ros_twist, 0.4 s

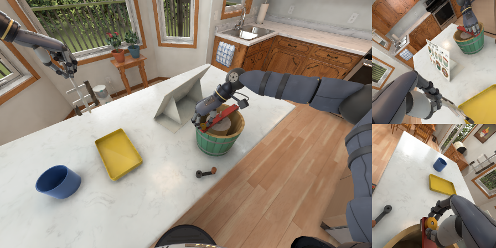R 519 -94 222, -1 -1 -100, -17 98 -1, 21, tips 15 30 124, 25 65 125, 7 67 125, -10 40 59, -21 40 53. L 594 391 428, 0 0 -100, -60 80 0, 0, tips 18 -38 124, 25 -52 126, 6 -54 125, -10 -43 56, -22 -42 51. Base. Head -2 48. Camera 128 -3 665, 67 -2 -74, -4 -100 0

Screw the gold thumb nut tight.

right_twist: {linear: {x: 0.000, y: 0.000, z: 0.001}, angular: {x: 0.00, y: 0.00, z: -1.39}}
right_gripper: {position: 0.007}
right_thumb: {thumb_x: 0.000, thumb_y: 0.000, thumb_z: 0.000}
right_index: {index_x: 0.000, index_y: 0.000, index_z: 0.000}
right_middle: {middle_x: 0.000, middle_y: 0.000, middle_z: 0.000}
right_ring: {ring_x: 0.000, ring_y: 0.002, ring_z: -0.003}
right_little: {little_x: -0.001, little_y: 0.003, little_z: -0.001}
left_twist: {linear: {x: 0.000, y: 0.000, z: 0.000}, angular: {x: 0.00, y: 0.00, z: 0.00}}
left_gripper: {position: 0.000}
left_thumb: {thumb_x: 0.000, thumb_y: 0.000, thumb_z: 0.000}
left_index: {index_x: 0.000, index_y: 0.000, index_z: 0.000}
left_middle: {middle_x: 0.000, middle_y: 0.000, middle_z: 0.000}
left_ring: {ring_x: 0.000, ring_y: 0.000, ring_z: 0.000}
left_little: {little_x: 0.000, little_y: 0.000, little_z: 0.000}
cmd_vel: {linear: {x: 0.000, y: 0.000}, angular: {z: 0.000}}
head: {pan: 0.00, tilt: 0.00}
